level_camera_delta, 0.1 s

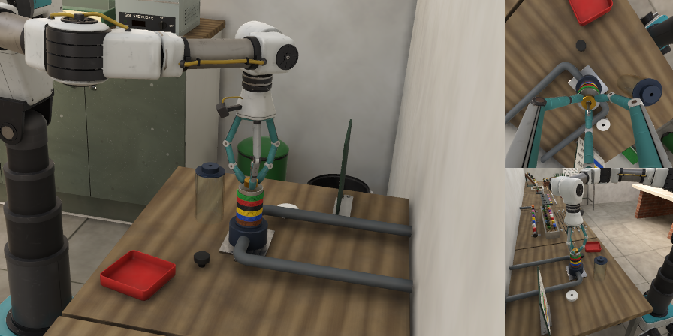R 29 587 1224, 0 100 0, -12 0 99, 24, tips 0 -19 199, 15 10 199, -16 9 199. Base. Camera 739, 2 41 91, 100 -5 0

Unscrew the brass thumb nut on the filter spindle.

R501499499499423500485t500511497i488491495m515492495 B500500500
